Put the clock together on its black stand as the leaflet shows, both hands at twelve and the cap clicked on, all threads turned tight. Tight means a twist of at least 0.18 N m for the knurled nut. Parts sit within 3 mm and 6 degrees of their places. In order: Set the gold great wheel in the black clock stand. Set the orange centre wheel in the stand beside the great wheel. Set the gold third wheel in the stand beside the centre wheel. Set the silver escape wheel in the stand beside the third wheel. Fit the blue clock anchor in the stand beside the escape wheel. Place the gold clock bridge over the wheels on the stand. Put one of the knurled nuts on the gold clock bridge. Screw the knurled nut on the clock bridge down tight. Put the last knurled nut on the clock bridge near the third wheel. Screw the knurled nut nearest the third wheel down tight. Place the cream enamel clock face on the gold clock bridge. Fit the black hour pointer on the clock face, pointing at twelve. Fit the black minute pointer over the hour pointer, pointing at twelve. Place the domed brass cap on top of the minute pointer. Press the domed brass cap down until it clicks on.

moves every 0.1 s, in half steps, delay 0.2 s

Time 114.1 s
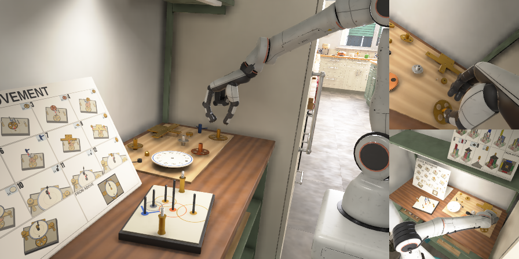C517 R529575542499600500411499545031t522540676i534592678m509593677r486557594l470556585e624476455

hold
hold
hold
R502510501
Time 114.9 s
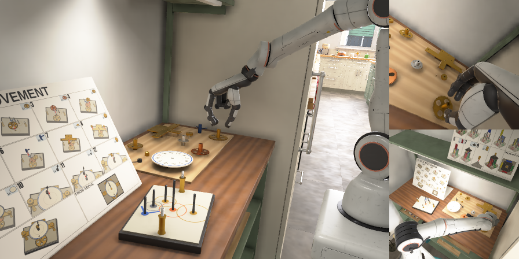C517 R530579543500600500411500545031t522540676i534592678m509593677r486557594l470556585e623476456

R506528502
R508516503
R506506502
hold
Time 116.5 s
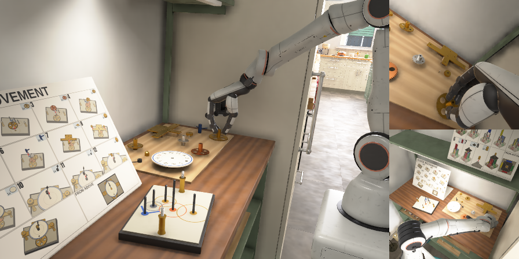C517 R530585543501600500411500546011t521548676i534579678m509582678r486557594l470556585e621476458

Rt500503500m500496500
Rt500501501m501500500
Rt500502499m500499499r499500499l500500499
Ri499499499r499501497l500500497
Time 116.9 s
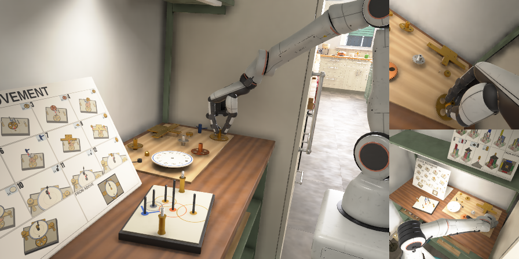C517 R530585543501600500411500546005t521550676i534575678m509578678r486557594l470556585e621476458

Rt500504499i499497499m500497499r500500496l500500496
Rr500501496
Rr500501497l500501498
Rl500501498
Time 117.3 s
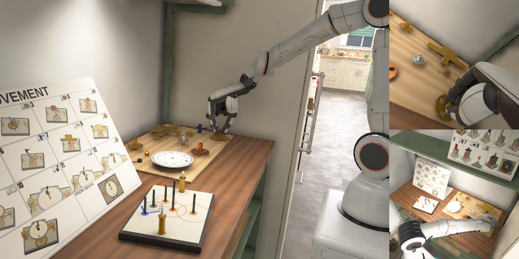C517 R530585543501600500411500546004t521551676i534574678m509578678r486557590l470556581e621476458

hold
R506498502
R506492502
R506484502
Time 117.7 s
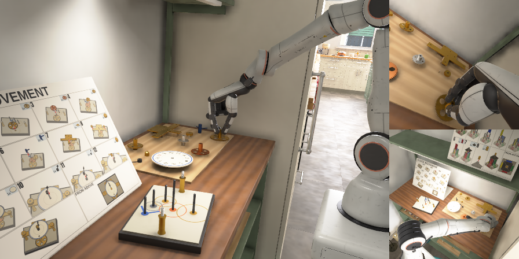C517 R530585543501600500411500546004t521551677i534574678m509578678r486558588l469557579e621476458

R504482501
R504480501
R506484502
R506490502
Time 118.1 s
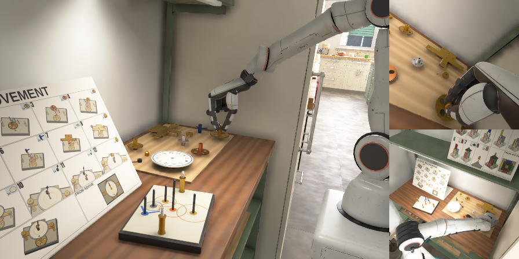C517 R530582543501600501411500546004t521551677i534574678m509578678r486558588l469557579e622476457

hold
hold
hold
hold
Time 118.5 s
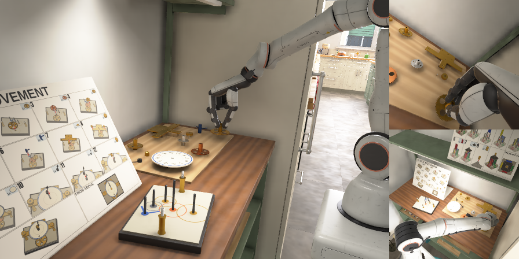C517 R530579543501600500411500546004t521551677i534574678m509578678r486558588l469557579e623476456

hold
hold
R504502501
hold
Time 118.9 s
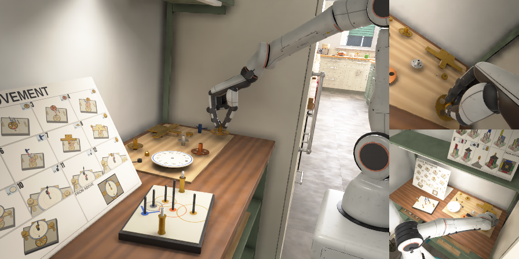C517 R530579543501600500411500546004t521551677i534574678m509578678r486558588l469557579e623476456

hold
hold
R505492498
R503482486499498502500
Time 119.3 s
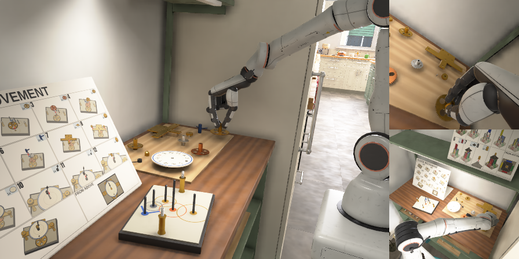C517 R529579543501600500411500546004t521551677i534574678m509578678r486558588l469557579e623476456

R498478457499496502500
R494482428500496500500
R488486400500494500500
R486486389498492499500
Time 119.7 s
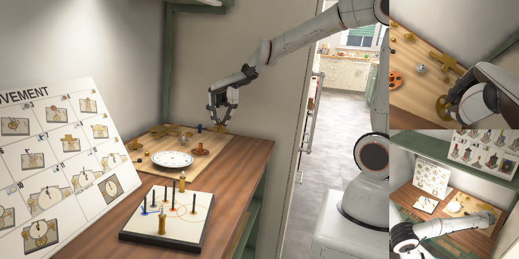C517 R528575536500600500410500544004t521551677i534574678m509578678r486558588l469557579e625475452

R486488383498492499500
R486488383498492499500
R485488380496492501500
R486486383496492501500
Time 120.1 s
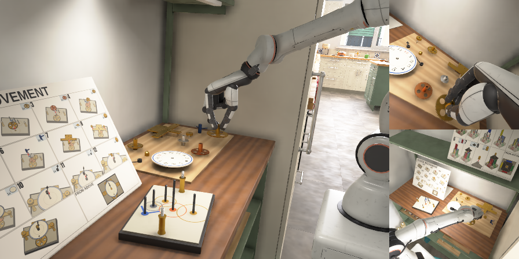C517 R524572511500600502408500540004t521551677i534574678m509578678r486558588l469557579e635475441

R485486380496492501500
R484484378496492501500
R483484380496492501500
R484484378496490501500
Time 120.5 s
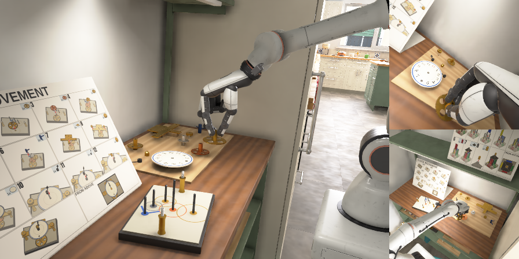C517 R520569485500600501406500535004t521551677i534574678m509578678r486558588l469557579e647477437

R485486380496490501500
R484484378496492501500
R484484378496492501500
R483484380496492499500
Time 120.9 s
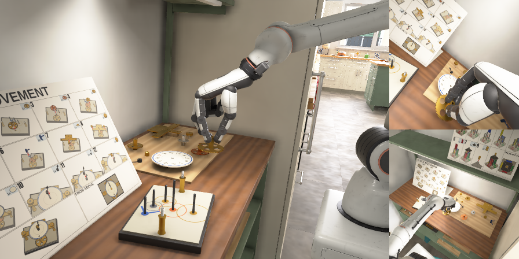C517 R516566459500600501404500529004t521551677i534574678m509578678r486558588l469557579e654478441

R483486380496492499500
R483486380496490501500
R484486376496490501500
R485486380496492499500
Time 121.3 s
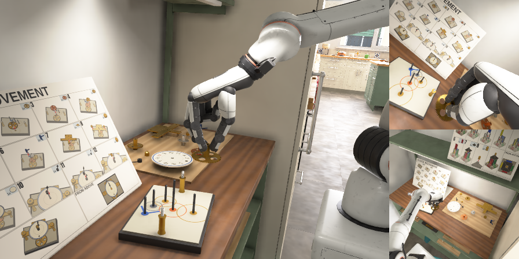C517 R512562432500600501403500524004t521551677i534574678m509578678r486558588l469557579e651477449

R485490391496492499500
R488494409
R493504442496496501500
R498514470
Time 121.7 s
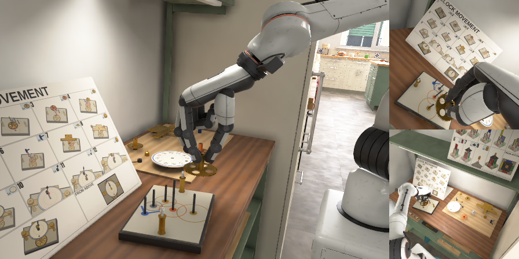C517 R508560407500600501402500518004t521551677i534574678m509578678r486558588l469557579e641476450

R501512490498498499500
hold
hold
hold
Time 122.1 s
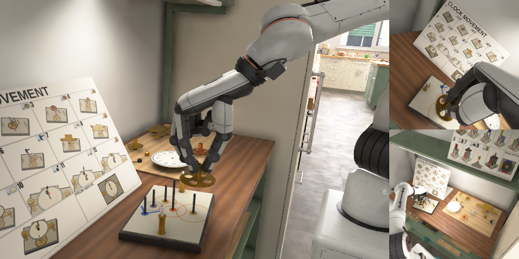C517 R507562401501600500401500517004t521551677i534574678m509578678r486558588l469557579e636475449

hold
hold
R506498502
hold
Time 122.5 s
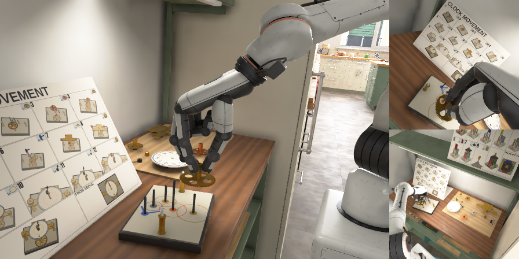C517 R507562401500600500401501517004t521551677i534574678m509578678r486558588l469557579e636475449

R505498504
R503498503
hold
hold
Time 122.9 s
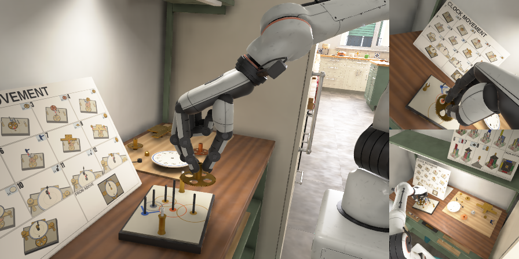C517 R507561402500600500401501517004t521551677i534574678m509578678r486558588l469557579e636475449

R500514506
R499528510498502499500
R499536508
R502532505
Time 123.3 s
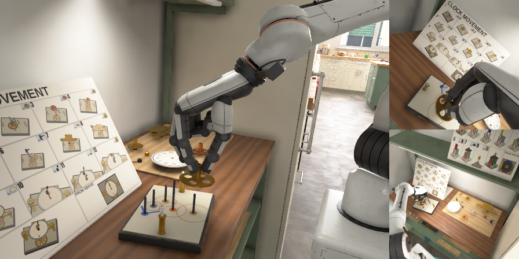C517 R506563402501600500401501517004t521551677i534574678m509578678r486558588l469557579e636475449

R505522504
hold
hold
hold
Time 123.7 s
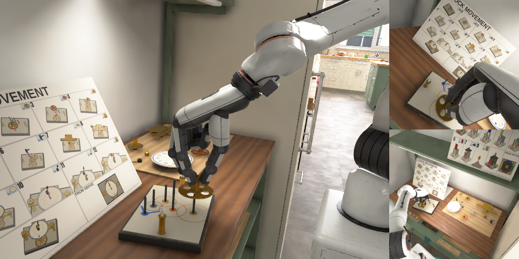C517 R506569403501600499402501518004t521551677i534574678m509578678r486558588l469557579e634475448

R502500501
R502504501
R504508501
R504514501
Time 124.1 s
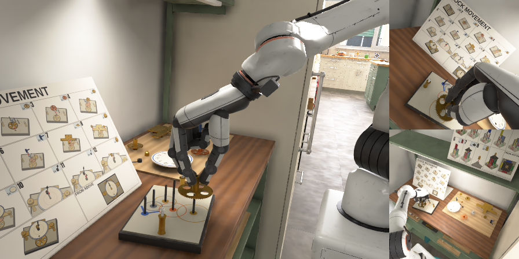C517 R506569403501600499402501518004t521551677i534574678m509578678r486558588l469557579e634475448

R504522501
R504532501
R504536501
R504538501
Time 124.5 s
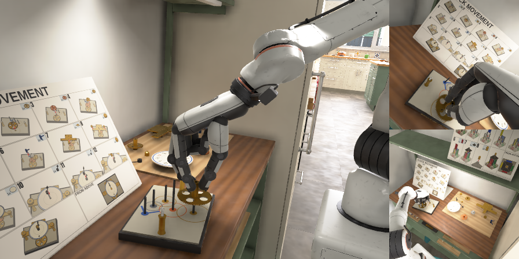C517 R506573403501600499402501518004t521551677i534574678m509578678r486558588l469557579e633475447

R504530501
R503524499
R504516499
hold
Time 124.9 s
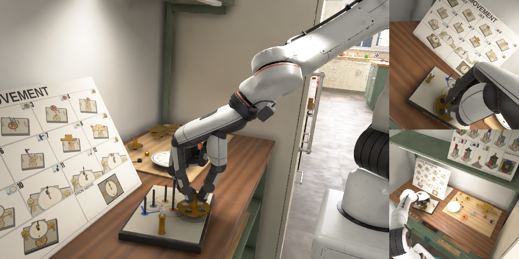C517 R506580403500600498402501519003t522551677i534574678m509576677r486558588l469557579e631475446

R504500499500498500500
hold
Rt500503499i500498499m500499500
Rt500501500i500499500m500499500
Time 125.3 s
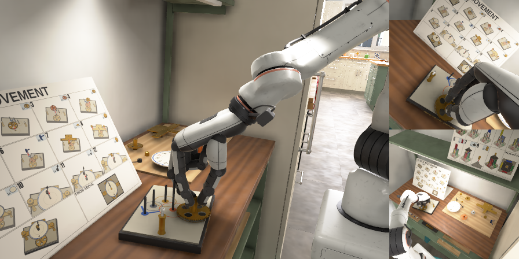C517 R506581403500600498402501518003t522551677i534574678m509577677r486558588l469557579e631475446

Rt500499500i500501500m500501500
Rt500498500i499501500m500501500
Rt500498500i500502500m500502500
R503500499t500497500i500503500m500503500
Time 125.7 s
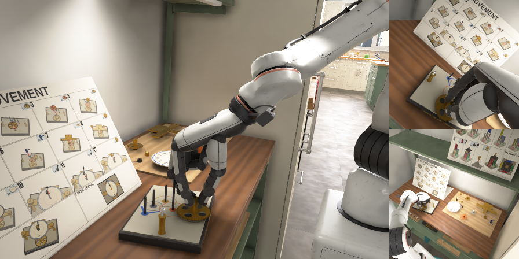C517 R506581403500600498402501518005t522550677i534575679m509577678r486558588l469557579e631475446

Rt500495500i500507500m500508500r500500501l500500501
Ri500512500m501510500r500500503l500500502
Rt500499500i500508500m501510501l500500502
R503498499t500501500m501508501r500500503l500500502
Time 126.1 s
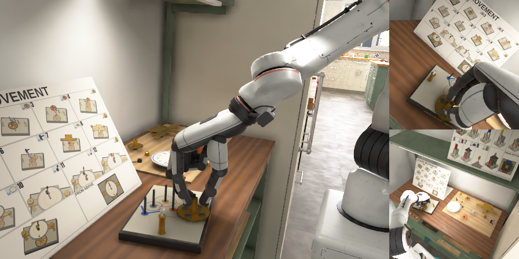C517 R506582403500600498402501518014t521546677i534581678m508582677r486558588l469557580e630475446

Rr500500503l501500502
hold
Rr500499502l501499501
Rl500499501
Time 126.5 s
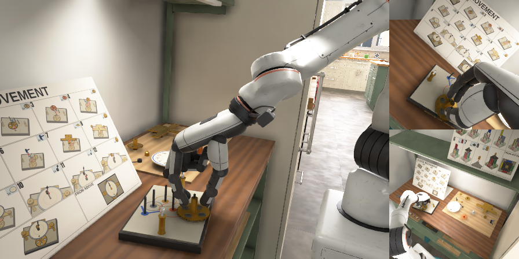C517 R506582403501600498402501518021t521546677i534587678m509589677r486558592l469557583e630475446

Rm500502501
R503496499m500501501l501499501
R503484499
R503466499m501500501
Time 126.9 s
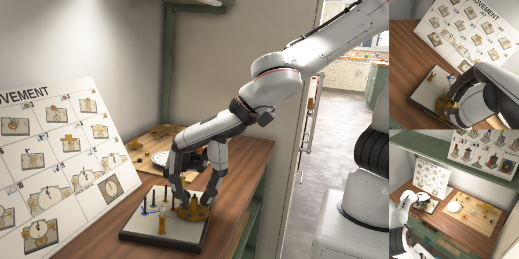C517 R506582403501600498402501518021t521546677i534587678m509589678r486557594l469556584e630475446

R502438501
R502418511t500499500i500501500
R506424544
R511452584m500499499
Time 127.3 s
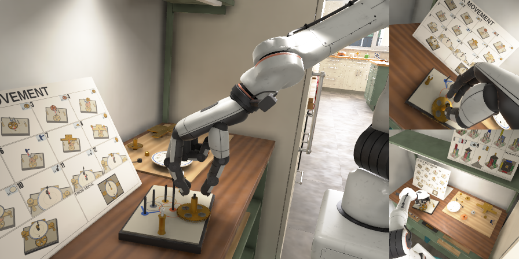C517 R506573403500600498402501518021t521546677i534587678m509589679r486557594l470555584e633475447

R511486614m499499499
R511506627502500501500
R510514633
R512514634
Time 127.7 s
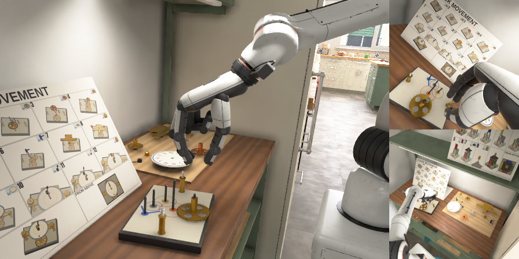C517 R507565422501600498402501517022t521545677i534588678m509588678r486557594l470555584e642476449

R513514632
R514516634
R514516636
R514518636504500499500
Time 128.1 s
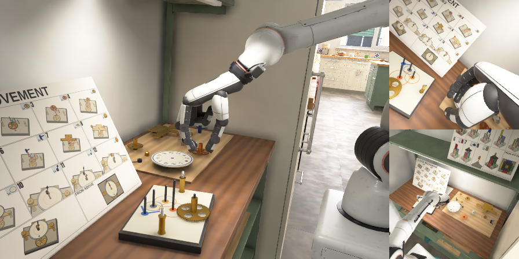C517 R509568450500600498402501517022t521545677i534588678m509588678r486557594l470555584e648477445

R514518636
R513516632504502499500
R514516624
R513518606504500499500
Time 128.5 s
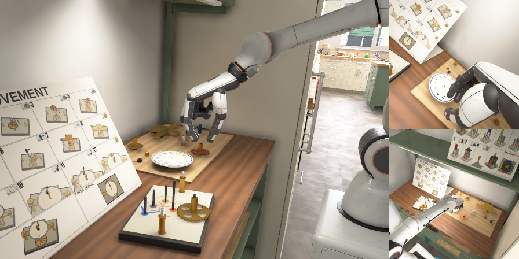C517 R511571479500600498401500517022t521545677i534588678m509588678r486557594l470555584e641476441

R511520572
R509520541
R507514515
R507506505
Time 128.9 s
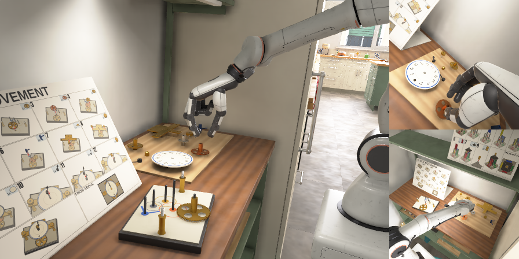C517 R513575498500600499402500518022t521545677i534588678m509588678r486557594l470555584e632475444

hold
hold
R501512503
R499520502499502502500
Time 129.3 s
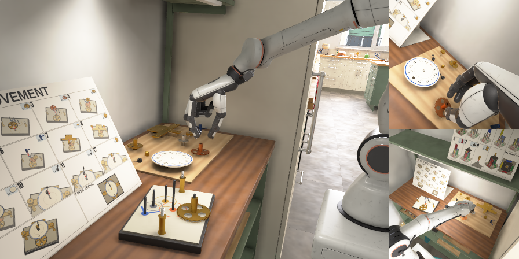C517 R513576499500600500402500517022t521545677i534588678m509588678r486557594l470555584e631475445

R500532500
R503538503
R503536503
R505526504500500500500
